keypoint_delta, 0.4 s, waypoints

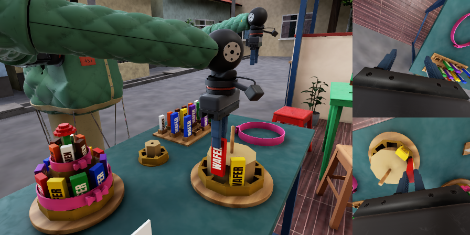R 94 236 472, 0 100 -1, -61 -1 -79, 15. L 394 124 1140, 0 100 0, -48 0 -88, 74. Base. Camera 391, -1 34 94, 100 4 0

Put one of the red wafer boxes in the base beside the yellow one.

R501512500497501497503501505 L500500500 B500500500
